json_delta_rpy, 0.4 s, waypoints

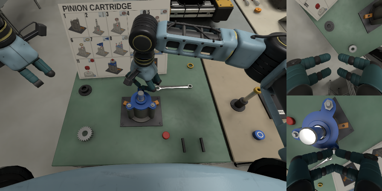R 415 -11 105, 0 0 -100, 59 81 0, 3, tips 19 -10 109, 19 9 109, -19 5 106, -19 -5 107. L 372 286 216, 0 0 -100, -60 -80 0, 14, tips 19 15 109, 19 -15 109, -19 -14 109, -19 14 109. Base. Camera 120 -1 544, 49 -1 -87, -3 -100 0

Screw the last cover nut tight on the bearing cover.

{"right": {"position": {"x": -6.3, "y": -4.6, "z": -0.5}, "rotation": {"roll": 0.0, "pitch": 0.1, "yaw": -24.2}, "grip": 0.00, "thumb": {"thumb_x": 0.0, "thumb_y": 12.4, "thumb_z": -9.8}, "index": {"index_x": 0.0, "index_y": -17.5, "index_z": -16.0}, "middle": {"middle_x": 0.0, "middle_y": -13.6, "middle_z": -12.7}, "ring": {"ring_x": 0.0, "ring_y": 13.0, "ring_z": -12.0}}, "left": {"position": {"x": -0.3, "y": 0.2, "z": 0.0}, "rotation": {"roll": 0.1, "pitch": 0.0, "yaw": 0.0}, "thumb": {"thumb_x": 0.0, "thumb_y": -0.1, "thumb_z": 0.0}, "index": {"index_x": 0.0, "index_y": -0.4, "index_z": 0.1}, "middle": {"middle_x": 0.0, "middle_y": 0.6, "middle_z": -0.6}, "ring": {"ring_x": 0.0, "ring_y": -0.5, "ring_z": -0.6}}, "base": {"forward": -0.1, "left": 0.0, "turn_left": 0.0}}
